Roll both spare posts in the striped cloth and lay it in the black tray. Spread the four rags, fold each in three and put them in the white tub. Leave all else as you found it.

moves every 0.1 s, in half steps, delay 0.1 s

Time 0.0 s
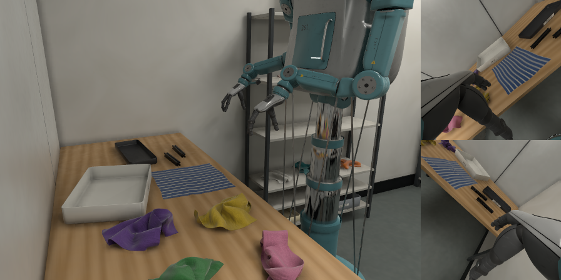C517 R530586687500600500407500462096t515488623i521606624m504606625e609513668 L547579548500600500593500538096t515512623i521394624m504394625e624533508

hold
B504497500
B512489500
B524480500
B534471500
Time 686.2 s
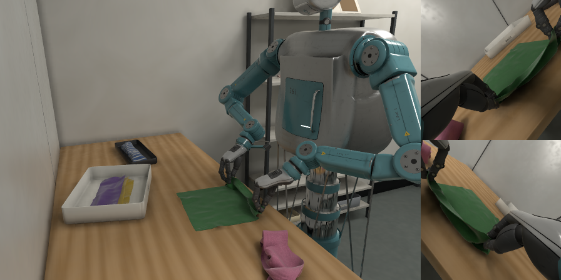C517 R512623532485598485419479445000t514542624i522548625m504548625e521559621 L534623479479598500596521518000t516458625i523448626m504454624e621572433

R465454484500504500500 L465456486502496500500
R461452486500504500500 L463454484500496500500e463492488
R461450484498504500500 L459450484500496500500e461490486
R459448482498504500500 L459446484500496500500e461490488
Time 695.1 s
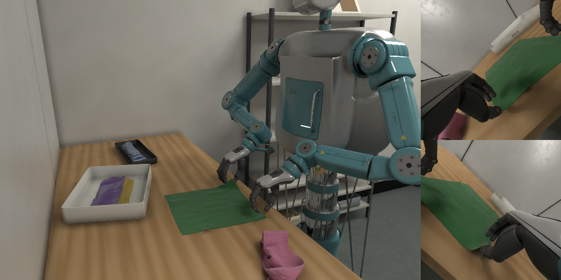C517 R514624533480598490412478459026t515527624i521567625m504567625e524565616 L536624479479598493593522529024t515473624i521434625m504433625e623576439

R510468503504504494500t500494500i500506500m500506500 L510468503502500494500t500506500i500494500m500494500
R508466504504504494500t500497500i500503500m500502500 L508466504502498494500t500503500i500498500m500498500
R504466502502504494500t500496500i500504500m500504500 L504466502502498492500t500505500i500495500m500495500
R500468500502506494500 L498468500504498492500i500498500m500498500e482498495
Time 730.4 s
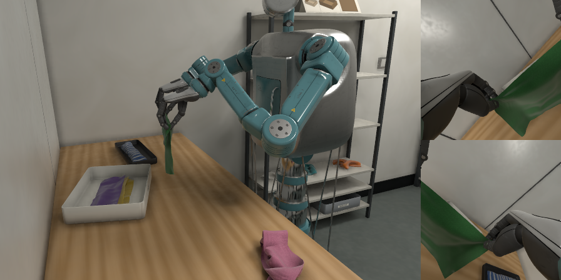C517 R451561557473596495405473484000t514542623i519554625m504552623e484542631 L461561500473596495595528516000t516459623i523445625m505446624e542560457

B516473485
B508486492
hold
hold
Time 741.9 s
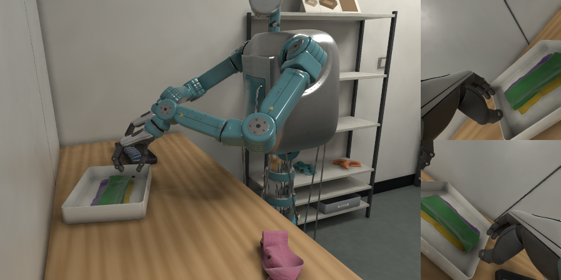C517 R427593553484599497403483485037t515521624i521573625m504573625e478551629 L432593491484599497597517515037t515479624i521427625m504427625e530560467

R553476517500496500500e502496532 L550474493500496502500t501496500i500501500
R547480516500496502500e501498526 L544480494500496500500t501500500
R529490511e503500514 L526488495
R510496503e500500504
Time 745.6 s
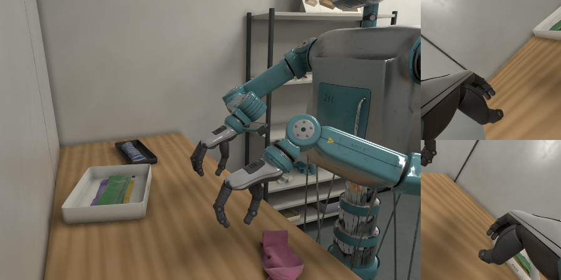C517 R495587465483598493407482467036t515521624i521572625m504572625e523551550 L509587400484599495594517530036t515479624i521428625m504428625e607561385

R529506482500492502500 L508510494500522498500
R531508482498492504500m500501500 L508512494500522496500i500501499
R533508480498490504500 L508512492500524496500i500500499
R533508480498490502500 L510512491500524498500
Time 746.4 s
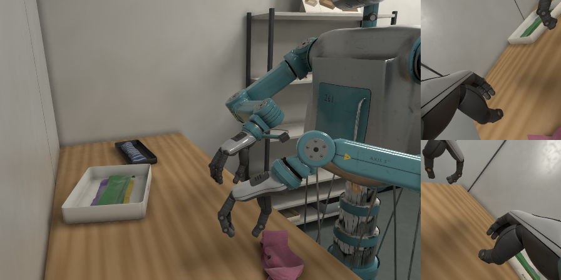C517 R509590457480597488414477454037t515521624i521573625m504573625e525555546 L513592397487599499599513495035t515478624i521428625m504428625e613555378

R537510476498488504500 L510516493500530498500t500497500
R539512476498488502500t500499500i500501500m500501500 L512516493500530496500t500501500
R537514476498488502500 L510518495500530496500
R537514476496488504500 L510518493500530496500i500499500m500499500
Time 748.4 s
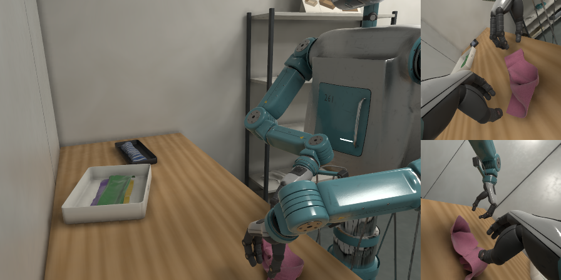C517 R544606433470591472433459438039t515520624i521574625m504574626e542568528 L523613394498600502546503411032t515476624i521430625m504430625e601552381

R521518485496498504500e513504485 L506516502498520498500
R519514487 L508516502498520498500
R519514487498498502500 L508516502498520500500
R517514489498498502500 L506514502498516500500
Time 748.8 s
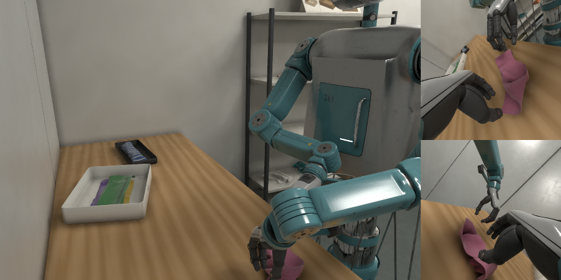C517 R548610429468590470435456438039t515520624i521574625m504574626e545570524 L525616394500600501532501405032t515476624i521430625m504430625e596552384

R510510493498498502500
L500502502500504500500
hold
hold
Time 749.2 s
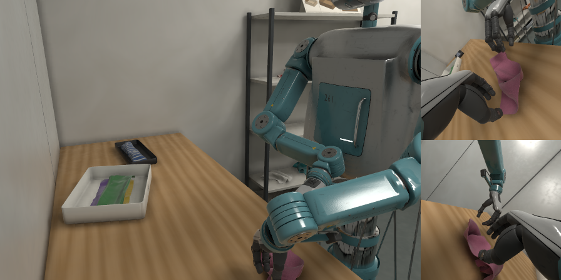C517 R551612428467589468436455438039t515520624i521574625m504574626e547571523 L526618395500600500525500403032t515476624i521430625m504430625e595552385

hold
hold
hold
R500500502
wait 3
R494510498502500498500 L500506500
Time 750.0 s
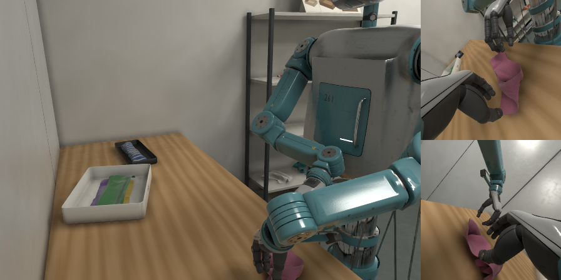C517 R551612428467589468436455438039t515520624i521574625m504574626e547571523 L526618395500600500524500403032t515476624i521430625m504430625e595552385

R490520497506502494500 L502514500
R488528495508504492500 L502520502
R488530493508504492500 L500520504
R488530493508504492500 L500520504
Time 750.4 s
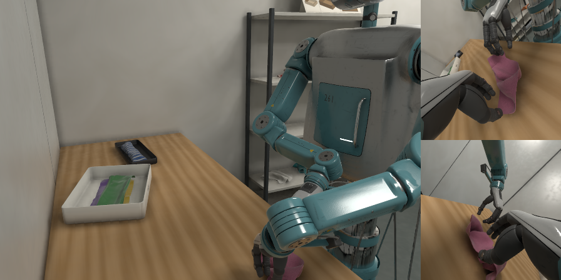C517 R549616427471592472433460437039t515520624i521574625m504574626e548571523 L526621395500600500524500403032t515476624i521430625m504430625e594553386

R488528495508504492500 L502522502
R492526494e514508497 L504522500
R492522494502500498500e518512503 L502520502
R494520496e518512503 L502518502
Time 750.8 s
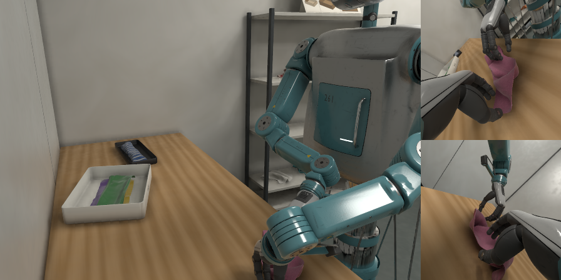C517 R547622426475594477430466437039t515520624i521574625m504574626e550571521 L527625395500600500524500403032t515476624i521430625m504430625e593554388

R494516496e514510503 L502518502
R498514496e514510501 L502516500
R498510496e514508501 L502512500
Lt500499500i500499500
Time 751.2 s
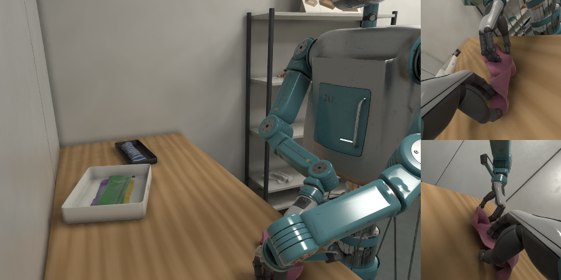C517 R546625425475594477430466437039t515520624i521574625m504574626e553574521 L527629395500600500524500403032t515476624i521430625m504430625e592555389

Lt500495499i500502500m500501500
Lt500493499i500503500
R500500500
Lm500501500
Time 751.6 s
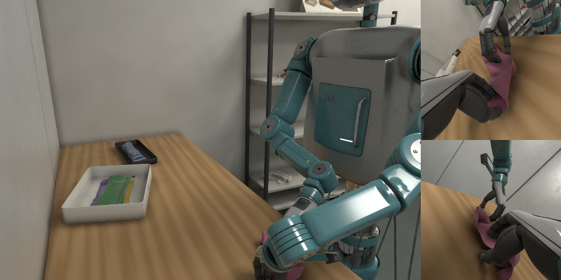C517 R546626425475594477430466437039t515520624i521574625m504574626e554574521 L527629396499600500524501403026t515472623i521431625m504431625e592555390

Lt500499500m500502500
Lt500501500m500501500
Rt501502500i500499500m500499500 Lm500501500
R498502498t501506499i500496499m500497499
R496502496502500500500t501500500i500499500m500499500 Lt500497500i500503500m500502500
R496502496502500498500t500505500i500497500m500498500 L502502498t501493499i500506499m500503499
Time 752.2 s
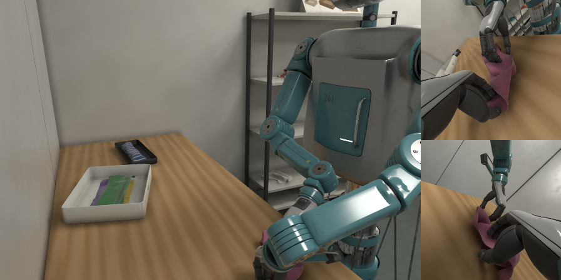C517 R546626425475594477430466437038t515521624i521573625m504574626e554574521 L527629396499600501524501403024t515471623i521432625m504432625e592555390

R496502496t500500501i500500501 Lt501488497i500509498m500504499
R496504496t500502500i500499500 Lt501488497i500509498m500505499
R498502496502500498500t500509498i500494499m500496499 L500502498t501491497m500504499
R498502498504500496500t500502500i500496500m500496500 L500500498t500495499m500503500
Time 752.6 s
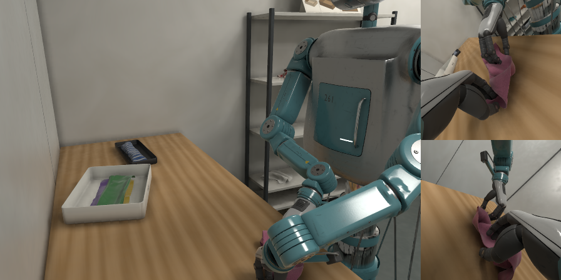C517 R545627425476594478430467437032t515524624i521571625m504571625e554574521 L527629395500600500524500403007t516461621i521440623m504436624e592555390

R498502498506500496500t500505499i500497499m500498499 Li500503500m500503500
R498502498506500494500t501512497i500492498m500496499 L500500498t500498500i500502500
R500500500506500494500t502522493i500486496m500493498 L500500498t500497499i500504499m500503499
R500500500506500494500t502521493i500487496m500493498 Lt500497500m500502500
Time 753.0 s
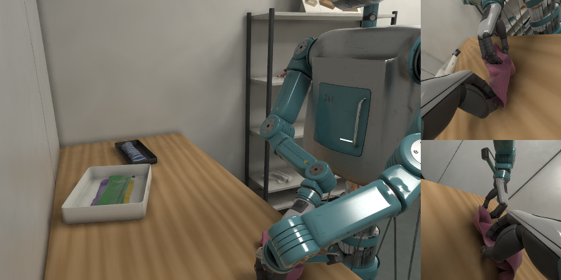C517 R545627424478596480429471436023t515529624i521567625m504568625e554573519 L527629395500600500524500403002t516458621i521442623m504440624e592555390

R500500500506500494500t501514495i499490497m501493498 Lt500496499m500502500
R498502500508500494500t501509497i499492498m501495499 L500500498
R500502500506500494500t501509497 Lt501492497i499507498m500504499
R500500500504500496500t501510496i500490497m500497500
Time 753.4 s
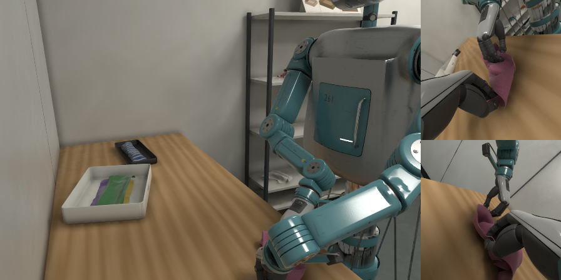C517 R545627424483597484428477435000t516545619i521558623m504560622e553572519 L527629395500600500524500403001t516458622i521442624m504441624e592555390

R500498500502500496500t501512495i500489496m500496499 L500500498t501487495i499511497m500505498
R502498500i500488496 L500498498t501486494i500511496m500505498
R502500502502500498500t501512495m500497500 Lt502484493i500512495m500506498
R502500502504500498500t501513495i499487496m500497500 L502498498t502483493i499513495
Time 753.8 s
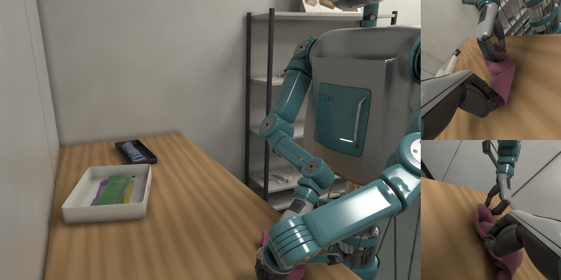C517 R545627424486598487427481434000t516546620i521557624m505556622e553572518 L527629394500600500524500403000t516458622i521443624m504443624e592555390

R500500502504500498500i499487495m500496499 Li499513495
R500500502502500498500t501514494 L502498498t502482492m500506497
R502500502502500498500t502515493i499486494m500495498 L500498500i500514494
Lt502481492m501507497
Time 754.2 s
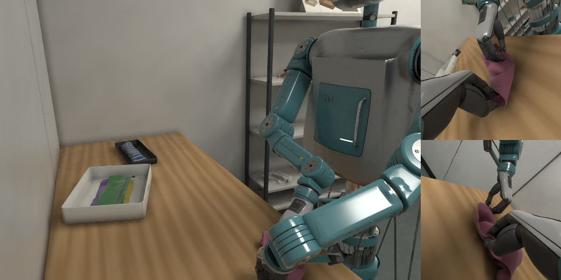C517 R545627425488599489427483434000t516546621i521557624m505556623e553572518 L528628394500600500524500403000t516458622i521443624m504443624e592555389

hold
hold
R500490500 L500492500500496500500i498515494m500507497
R500482500 L500484500500494500500
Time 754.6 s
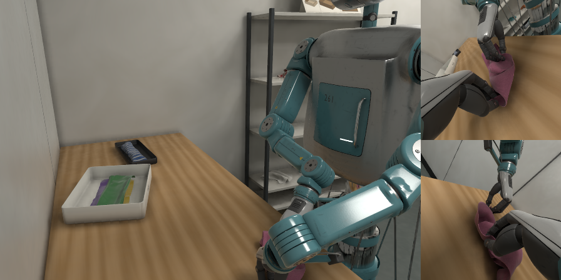C517 R545627425488599490427484434000t516546621i521557624m504555623e553572518 L528628394500600500524500403000t517457622i522443625m505443624e592555389

R498476500 L500478498500492500500
R498476502 L500478500500492500500
R496474502 L500476500500490500500i500516494
R496474504 L500476502502490500500
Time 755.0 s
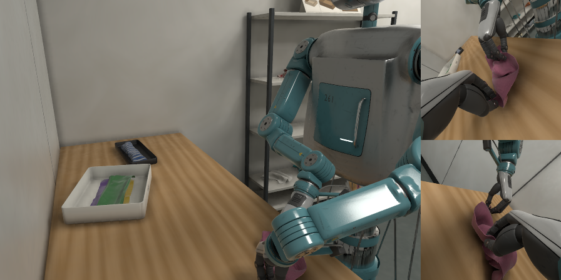C517 R545623425488599489427484434000t516546621i521557624m504555623e551571518 L528624394500600500529500404000t516458622i520443625m504444624e596555386

R494472504 L500474502502490500500
R494472504498500500500e482490505 L500474502500490500500t502480491m500507497e517490481
R492470506e472482501 L500472500500490500500
R492468506e466478500 L500470502502490500500
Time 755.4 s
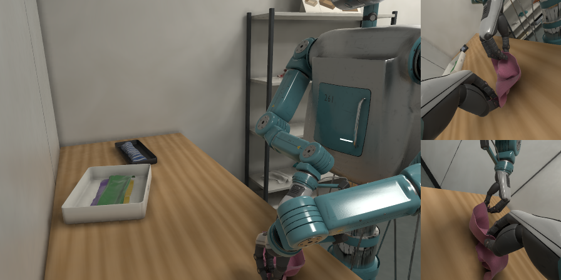C517 R544617426488599489427484434000t516546621i521557624m504555623e549570519 L528619394500600500536500407000t516458623i521443625m504444624e600554383

R490468509500500502500e472482501 L498470504502488500500m501507497
R490468509e480488505 L498468502502488500500
R490466509e484490507 L498468502500488502500
R489466511e484490507 L500468502500488502500i499516493
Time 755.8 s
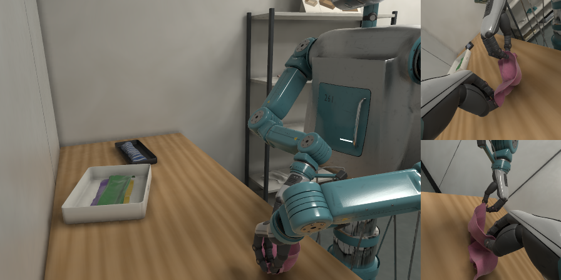C517 R543611428487599489427483434000t516546621i521557624m504555623e543567520 L527613395500600501543501410000t516458623i521443625m504444624e604552379

R489466511e482490509 L500466504502484500500
R485464513498502500500 L498464504502482500500
R481464515 L496464506502478502500
R477464519498500498500 L494464506502474504500
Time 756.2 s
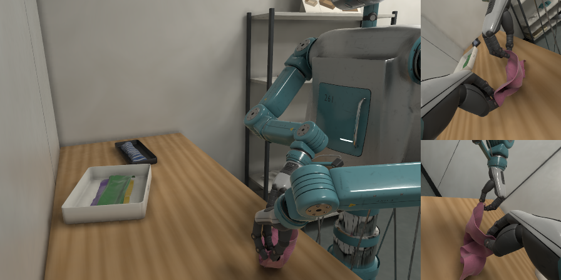C517 R540603430487598488427482434000t516546621i521557624m504555623e540565522 L527605396499600502553502415000t517458623i523443625m505444625e608550376

R473464523498500498500 L492464506504474504500
R469464528 L490462509504474502500
R466464530498502498500 L489460511502472502500
R462464532 L487460511502472504500
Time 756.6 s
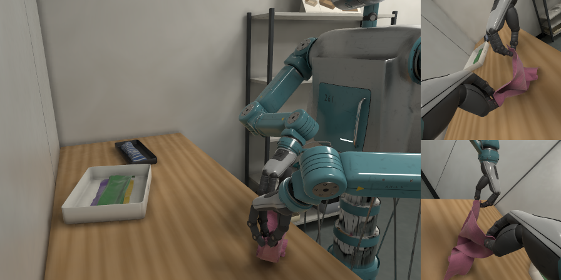C517 R535596434488598487426482435000t516546621i521557624m504555623e535563527 L526599397496600503566505425000t517458623i523443625m505444625e612549374

R460462534498502498500 L485462511502474504500
R458462536498500500500 L483462511502474502500
R456464536496500500500 L483462513502472502500
R456466536 L483462515502472504500
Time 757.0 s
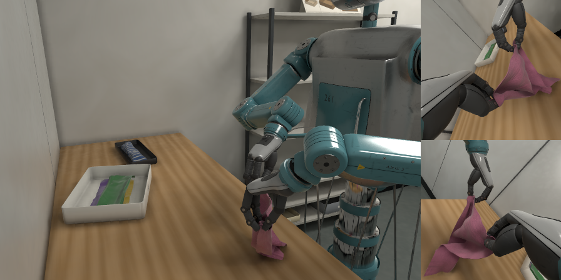C517 R526587442489598485426482436000t516546621i521557624m504555623e530560535 L522590399494600503581507442000t516458623i523443625m505444625e614547372

R456466534498502498500 L483464515502472504500
R458466530498502498500 L483464513502472502500
R457468528498502498500 L483466513504472502500
R459470526498502498500 L483468513504472504500
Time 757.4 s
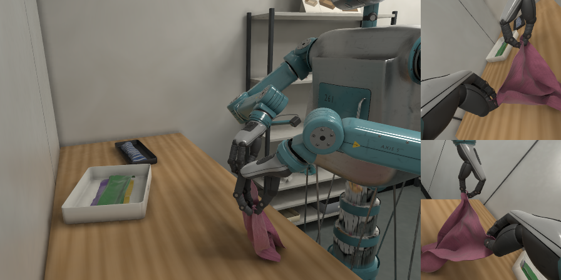C517 R517580449490598483425481436000t516546621i521557624m504555623e526556543 L519582402491600503591509459000t516458623i523443625m505444625e613546372

R459470526498502500500 L483468513502472504500
R459470524498504500500 L483468513502472504500
R461472522498504498500 L481470513504472504500
R459474520 L481472513504472504500
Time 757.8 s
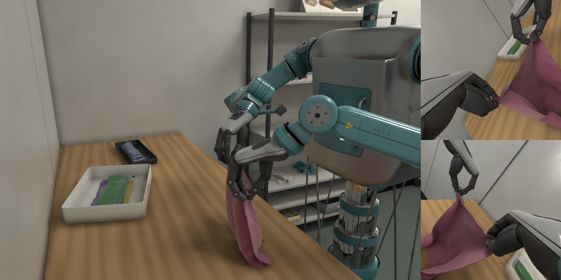C517 R509574454490598482424481438000t516546621i521557624m504555623e523552549 L515575405488599503597513479000t516458623i523443625m505445625e610547373

R459474520498502500500 L483472513502472504500
R459474520498504500500 L483474515502472504500
R461476518498504498500 L481474515502474504500
R459476518498504498500 L481476513502474504500
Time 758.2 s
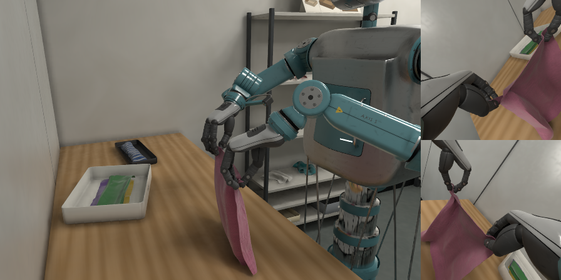C517 R500569459490598481423480440000t516546621i521557624m504555623e521549553 L511569408484599503599516499000t516458623i523443625m505445625e605548376

R461478516496502500500 L481478513502474504500
R461478516498502500500 L481478513502476504500
R463480514498502500500 L481478515502478504500e467496518
R463480514498504500500 L481480513502478504500e469494518
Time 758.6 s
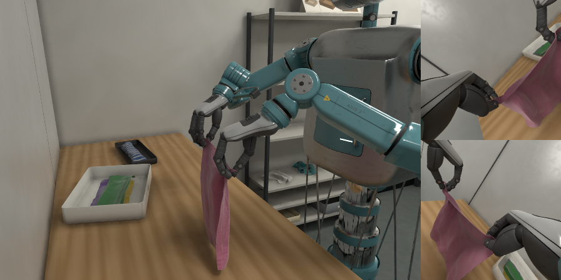C517 R492564462491597479421480442000t516546621i521557624m504555623e520546556 L507564411481598502597518517000t516458623i523444625m505445625e598549380

R465482514 L481480511502478504500
R467482514498502500500 L483482513504478504500
R467484512498502498500 L483484511502480502500
R468486510 L483484511502482502500
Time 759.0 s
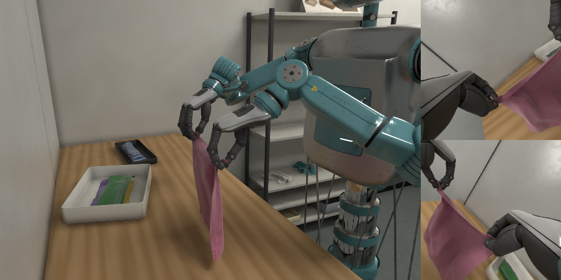C517 R485560465491597478420479443000t516545621i521557624m504555623e519543558 L503560413479598501592520533000t516458622i523444625m505445625e592548384

R470486510498502500500 L485486511502482502500
R472488509 L486488509502484504500
R482492507498502500500 L492492504500490502500
R494498502500502500500
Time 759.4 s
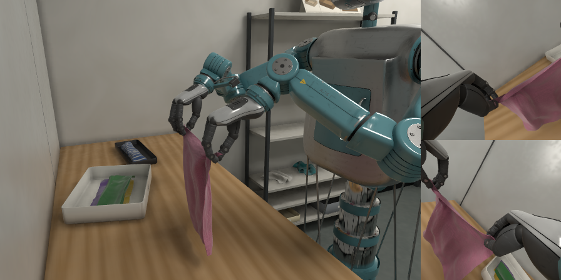C517 R479557467491597477419479445000t516545621i521557624m504555623e518541559 L499557416477597500587521545000t516458622i523444625m505445625e586548389

Re496494502 L500500500t502480491m500507497
hold
hold
hold
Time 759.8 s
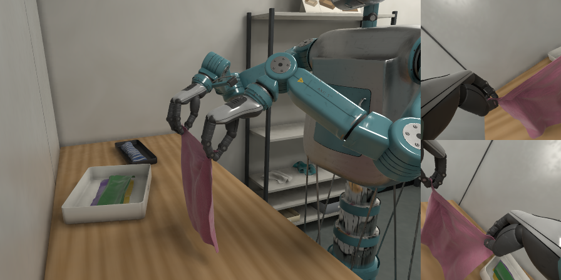C517 R478557467491597477419479445000t516545621i521557624m504555623e518540559 L499557416477597499586521546000t516457622i523443625m504449623e585548389

R500500500
hold
hold
Li497517493
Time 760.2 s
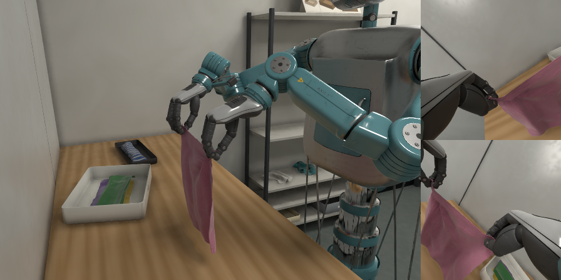C517 R478557467491597477419479445000t516545621i521557624m504555623e518540559 L499557416477597499586521546000t515455622i523443625m504451622e585547389

hold
hold
Lt504482492
hold
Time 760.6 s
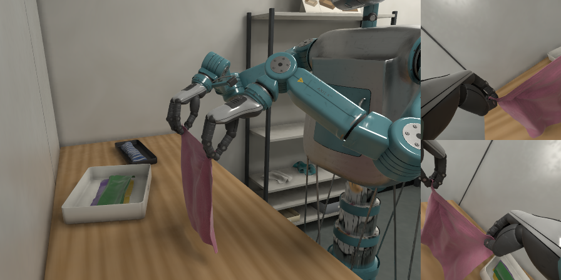C517 R478557467491597477419479445000t516545621i521557624m504555623e518540559 L499557416477597499586521546000t514455622i523443625m504451622e585548389

Lm500502499
hold
Lt504482491
hold
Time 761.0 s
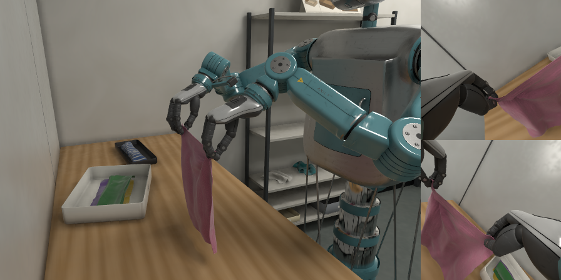C517 R478557467491597477419479445000t516545621i521557624m504555623e518540559 L499557416477597499586521546000t514454622i523443625m504451622e585548389

hold
hold
hold
hold
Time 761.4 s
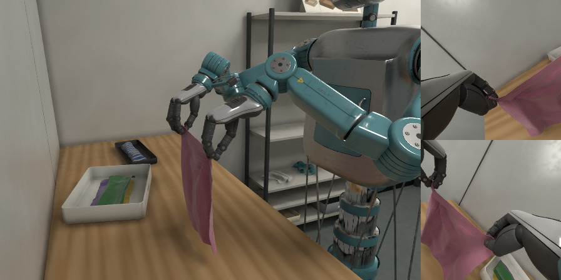C517 R478557467491597477419479445000t516545621i521557624m504555623e518540559 L499557416477597499586521546000t514454622i523443625m504451622e585548389

hold
hold
hold
hold
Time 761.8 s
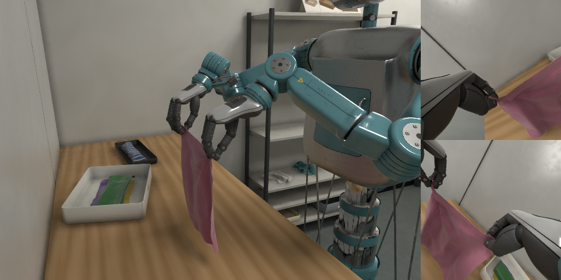C517 R478557467491597477419479445000t516545621i521557624m504555623e518540559 L499557416477597499586521546000t514454622i523443625m504451622e585548389

hold
hold
hold
hold
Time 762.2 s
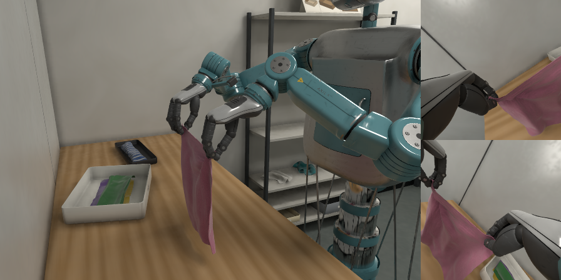C517 R478557467491597477419479445000t516545621i521557624m504555623e518540559 L499557416477597499586521546000t514454622i523443625m504451622e585548389

hold
hold
hold
hold
B500497500
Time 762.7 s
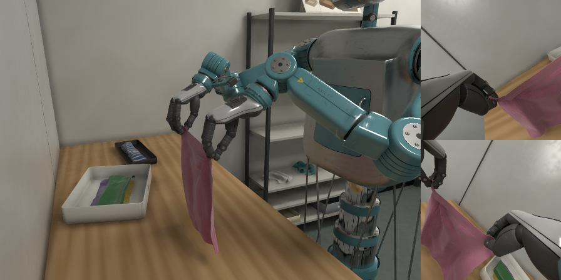C517 R478557467491597477419479445000t516545621i521557624m504555623e518540559 L499557416477597499586521546000t514454622i523443625m504451622e585548389

B500488500
B500475499
B500461499
B500449499
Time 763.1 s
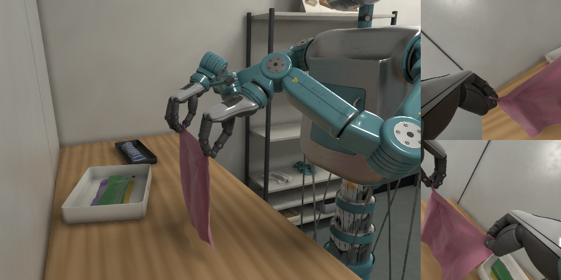C517 R475557473491597477419479445000t516545621i521557624m504555623e516540564 L496557422477597500586521546000t514454622i523443625m504451622e583548394

B500443499
B500441499
B500444499
B499451499
